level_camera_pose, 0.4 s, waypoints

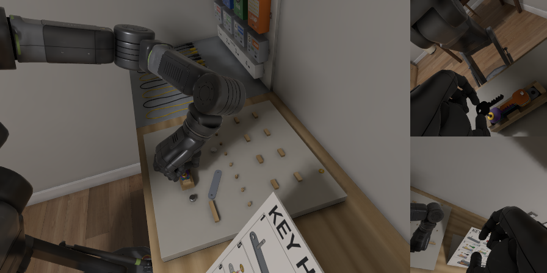R -175 -29 249, 0 100 0, 100 0 1, 11, tips 18 29 106, 17 65 108, 6 44 74, -10 40 66, -21 39 60. L -110 449 344, 0 100 0, 97 0 24, 8, tips 17 -30 107, 18 -62 108, 7 -45 66, -10 -42 59, -21 -41 53. Base. Camera 533, -8 70 71, 99 12 0
R456493312500600500600500501011t500500500i500500500m500500500r500500500l500500500 L472612336500600500597500524008t500500500i500500500m500500500r500500500l500500500 B500500500

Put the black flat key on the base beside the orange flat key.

Rt500499500m500500501r500501500l501500500 L473613336500600500597500524005t500499499i501504498
